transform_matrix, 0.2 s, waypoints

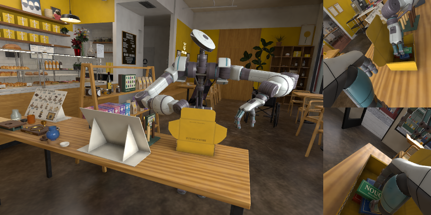R 657 26 60, 0 0 -100, 10 100 0, 35, tips 22 28 153, 30 84 155, 6 84 155. L 682 304 210, 0 -1 -100, -56 83 -1, 92, tips 22 -2 154, 29 -114 155, 6 -114 155. Base. Camera 1881 58 530, -95 -22 -21, -23 97 4
right matrix: -0.995 0.096 0.005 0.657 0.096 0.995 0.003 0.026 -0.004 0.004 -1.000 0.060; gripper: 0.035; thumb: 0.022 0.028 0.153; index: 0.030 0.084 0.155; middle: 0.006 0.084 0.155
left matrix: -0.831 -0.556 0.003 0.682 -0.556 0.831 -0.008 0.304 0.002 -0.009 -1.000 0.210; gripper: 0.092; thumb: 0.022 -0.002 0.154; index: 0.029 -0.114 0.155; middle: 0.006 -0.114 0.155
base: 0.000 0.000 0.000

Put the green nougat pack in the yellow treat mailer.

right matrix: -0.995 0.102 0.009 0.657 0.102 0.995 0.004 0.026 -0.008 0.005 -1.000 0.059; gripper: 0.021; thumb: 0.022 0.037 0.152; index: 0.030 0.078 0.154; middle: 0.006 0.081 0.154
left matrix: -0.833 -0.553 0.003 0.682 -0.553 0.833 -0.010 0.304 0.003 -0.010 -1.000 0.210; gripper: 0.097; thumb: 0.022 0.002 0.154; index: 0.029 -0.119 0.155; middle: 0.006 -0.117 0.155
